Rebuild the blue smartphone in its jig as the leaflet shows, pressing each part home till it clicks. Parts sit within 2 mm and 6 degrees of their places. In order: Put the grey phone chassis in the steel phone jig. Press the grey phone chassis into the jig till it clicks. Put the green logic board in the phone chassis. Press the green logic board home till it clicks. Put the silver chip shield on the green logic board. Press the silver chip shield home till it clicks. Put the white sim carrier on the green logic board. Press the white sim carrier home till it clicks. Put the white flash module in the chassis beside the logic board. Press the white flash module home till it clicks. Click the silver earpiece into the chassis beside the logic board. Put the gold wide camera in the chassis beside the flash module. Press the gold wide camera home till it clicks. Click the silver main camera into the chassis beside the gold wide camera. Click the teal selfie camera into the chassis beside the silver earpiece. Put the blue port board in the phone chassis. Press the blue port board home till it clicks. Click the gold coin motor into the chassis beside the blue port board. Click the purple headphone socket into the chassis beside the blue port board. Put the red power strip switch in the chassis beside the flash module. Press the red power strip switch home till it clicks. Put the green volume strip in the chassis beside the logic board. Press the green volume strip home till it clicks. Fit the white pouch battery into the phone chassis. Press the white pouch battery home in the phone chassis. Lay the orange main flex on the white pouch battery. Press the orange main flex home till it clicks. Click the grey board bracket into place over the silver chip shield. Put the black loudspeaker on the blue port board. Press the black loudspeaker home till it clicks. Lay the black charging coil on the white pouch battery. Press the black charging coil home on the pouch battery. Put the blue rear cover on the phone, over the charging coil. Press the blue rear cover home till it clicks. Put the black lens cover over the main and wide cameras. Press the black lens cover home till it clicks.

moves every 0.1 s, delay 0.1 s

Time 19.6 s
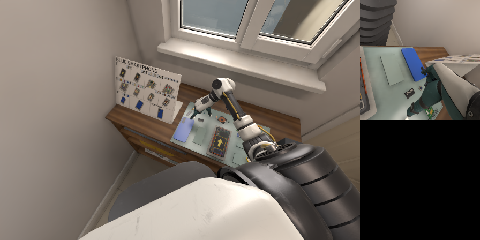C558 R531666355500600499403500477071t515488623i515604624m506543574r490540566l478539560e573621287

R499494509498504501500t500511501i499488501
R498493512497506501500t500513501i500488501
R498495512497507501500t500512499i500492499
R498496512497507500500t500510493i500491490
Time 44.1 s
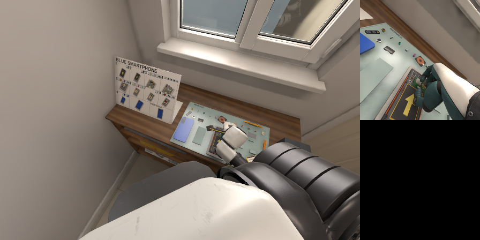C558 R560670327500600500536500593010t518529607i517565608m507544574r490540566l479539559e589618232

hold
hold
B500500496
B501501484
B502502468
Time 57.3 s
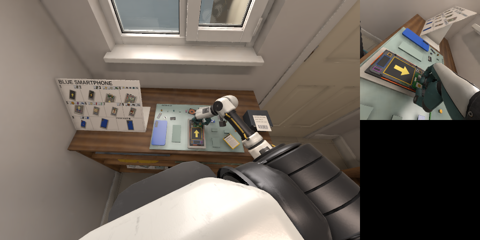C558 R531674346499600499402499517006t518531606i518561608m507544569r490541561l478539556e583622271

R507495498i500501500m500500502r500500502l500500502
R508496498m500499503
R507498498500500499500i500501500m500499503
Rm500500502r500500502l501500502
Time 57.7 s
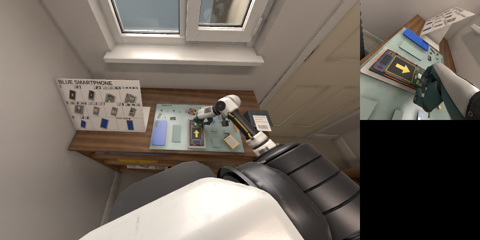C558 R534673346500600500402500517006t518531606i518562608m507543572r490541563l478539557e587619271

Rm499500502
Rr500500502
Rl500500501
Rr500499501
R496497501500502500500t500499500i500501500
R491494505501504501500
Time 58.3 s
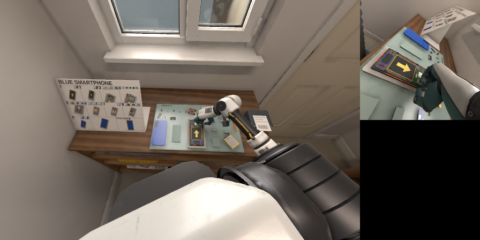C558 R534673346500600499402500517007t518531606i518562608m506543574r490541566l478539559e587619271

R489493507501504501500
R492496505
R495499502500501500500
hold
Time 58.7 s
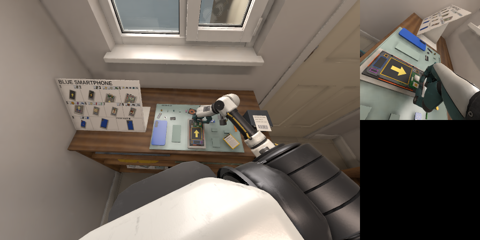C558 R531672348499600500402499522008t518530606i518563608m506543574r490540566l478539560e584621271

hold
hold
R499500497
R499503494
R499505494
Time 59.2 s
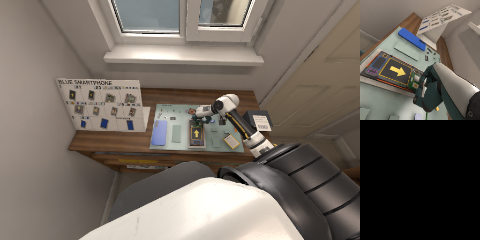C558 R531672347499600500402499522008t518530606i518563608m506543574r490540566l478539560e584621270

R499505496
R499503498
R499502499
hold
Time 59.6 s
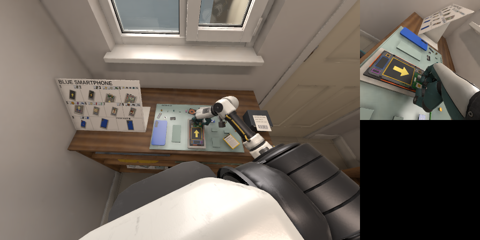C558 R531674346499600500402499522008t518530606i518563608m506543574r490540566l478539560e584622269

hold
Ri499501500
hold
Ri499501501
Rt500505500i500496501
hold
Ri501495500
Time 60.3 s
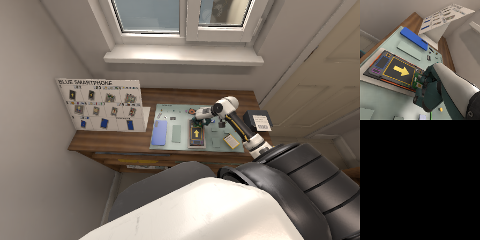C558 R531674346499600500402499522005t518532607i518562608m506543574r490540566l478539560e584622269

Rt500502500i501495500
Ri501495500
Rt500497500i500499500
Rt500500498i500498498m500501499r500500499l501500499
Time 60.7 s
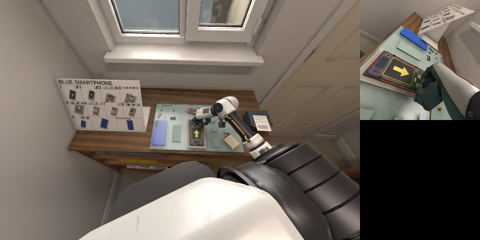C558 R531674346499600500402499522001t518534607i519558608m506543574r490540566l478539560e584622269

Rt500503498i500496498m501500497r500500497l501500497
hold
Rm500500497r500500497
Rm500500497r500500497l500500498
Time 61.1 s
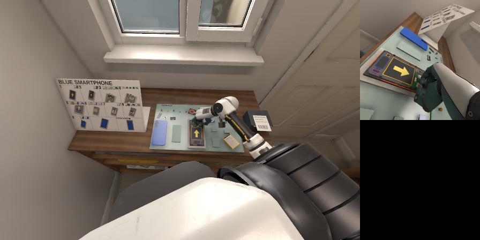C558 R531674346499600500402499522002t517534606i518558608m507543571r490540563l479539557e584622269

Rm500500497l500500498
Rm500500497r500500497l501501498
Rm500500497l501501498
R499499500
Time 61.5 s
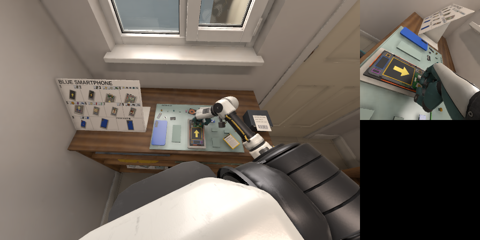C558 R531674346499600500402499522002t517534607i518558608m507543567r490540560l479540554e584622269

R499498500m500501498r500501498l500501498
R499496500
R499495500
R499492499t500504498i501495498r500502499
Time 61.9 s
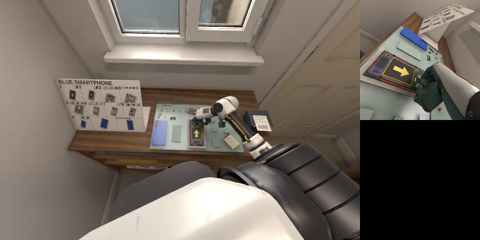C558 R531674346499600500402499522002t517534607i518557608m507544565r490541558l479541552e584622270

R499491499
hold
R499496500
hold
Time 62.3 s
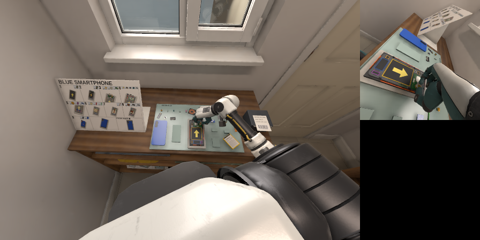C558 R531671346499600500402499522002t517534607i519557608m507544565r490542557l479541552e585621270

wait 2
R499498500500497500500
R499498500500493500500
R498499500500488500500
R498500499500485500500
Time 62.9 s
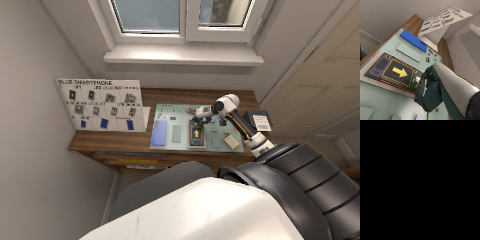C558 R531671346499600500401499516002t517534607i519557608m507544565r490542557l479541552e584621272

R498501499500486500500
R498502499500488500500
R498503500500493500500
R498502500499496500500
